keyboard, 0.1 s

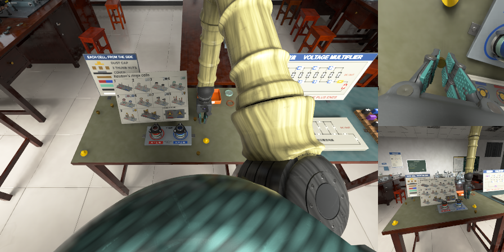R 79 786 631, 0 100 0, -100 0 -1, 16. Base. Head -38 54. Camera 833, 0 81 59, 100 0 0

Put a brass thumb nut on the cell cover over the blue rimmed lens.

> a18 r11 s6 x16
